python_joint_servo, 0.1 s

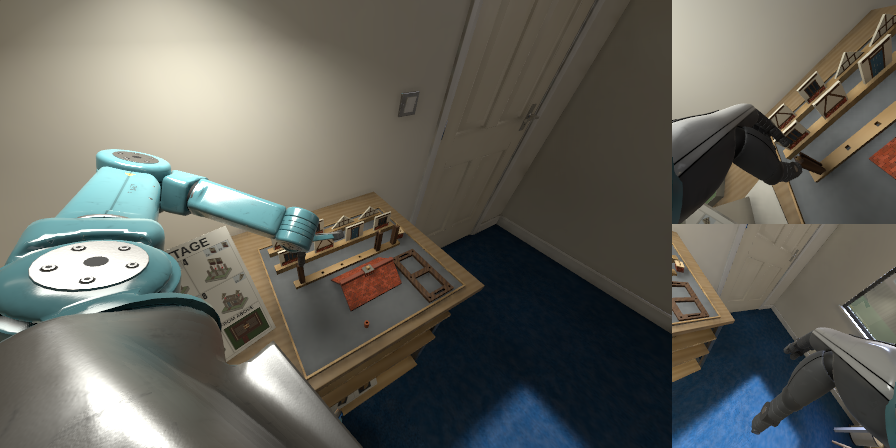R joints 76 52 -58 134 -123 100 -111, 429 -200 309, 0 0 -100, 100 0 0, 96, tips 15 -12 123, 21 106 124, 4 106 125. L joints 68 79 -91 133 38 -97 129, 340 419 131, 0 0 -100, -34 -94 0, 18, tips 15 -24 124, 16 -70 126, 6 -44 74. Torso joints 375. Base. Head 43 41. Camera 108 57 619, 55 51 -66, 68 -73 0
right.servo_j([1.330, 0.916, -1.007, 2.334, -2.142, 1.740, -1.937])
right.gripper.move(0.096)
right.move_thumb(0.015, -0.012, 0.123)
right.move_index(0.021, 0.106, 0.124)
right.move_middle(0.004, 0.106, 0.125)
left.servo_j([1.180, 1.382, -1.591, 2.313, 0.661, -1.692, 2.256])
left.gripper.move(0.018)
left.move_thumb(0.015, -0.024, 0.124)
left.move_index(0.016, -0.070, 0.126)
left.move_middle(0.006, -0.044, 0.074)
torso.move(0.375)
base.move(0.000, 0.000, 0.000)
head.move(0.751, 0.722)

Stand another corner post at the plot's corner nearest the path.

right.servo_j([1.333, 0.915, -1.005, 2.333, -2.138, 1.742, -1.938])
left.servo_j([1.241, 1.361, -1.691, 2.290, 0.650, -1.670, 2.293])
left.move_middle(0.006, -0.043, 0.073)
torso.move(0.373)
head.move(0.749, 0.722)
